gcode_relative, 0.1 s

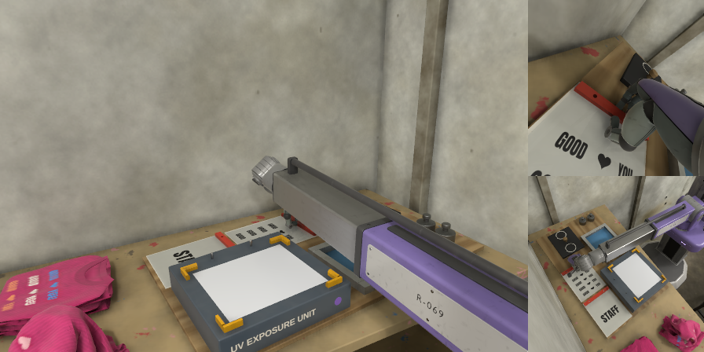R 822 -231 8, 0 0 -100, -8 -100 0, 0, tips 18 33 103, 18 63 104, 7 34 82, -9 31 74, -17 31 66. Base. Camera 24 438 531, 78 -54 -33, -58 -81 -4

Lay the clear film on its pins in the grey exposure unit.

G91 G1 X-0.1 Y-0.2 Z7.5 A0.0 B0.0 C0.0 S0.4
M100 (thumb) -0.3 1.0 -0.4
M100 (middle) 0.3 -0.1 -1.0
